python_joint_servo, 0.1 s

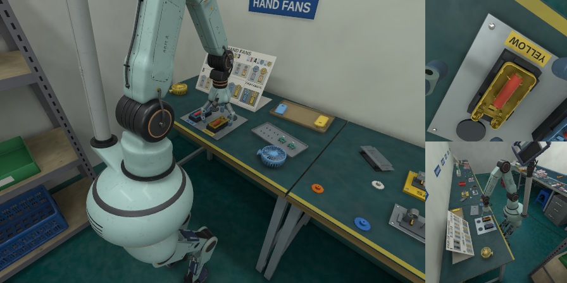R joints -7 9 132 -2 30 -82, 323 44 70, 0 0 -100, -1 100 0, 112, tips 0 -60 147, 57 34 145, -57 34 145. Torso joints 258. Base. Camera -263 -483 572, 56 54 -63, 70 -72 0
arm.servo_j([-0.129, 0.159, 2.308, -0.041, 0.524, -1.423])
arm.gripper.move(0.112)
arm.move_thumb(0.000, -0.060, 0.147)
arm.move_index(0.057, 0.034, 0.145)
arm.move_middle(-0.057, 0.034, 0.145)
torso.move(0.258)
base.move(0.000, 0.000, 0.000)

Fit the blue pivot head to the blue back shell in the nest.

arm.servo_j([-0.050, 0.139, 2.313, -0.017, 0.538, -1.539])
arm.gripper.move(0.103)
arm.move_thumb(0.000, -0.059, 0.147)
arm.move_index(0.051, 0.030, 0.147)
arm.move_middle(-0.051, 0.030, 0.147)
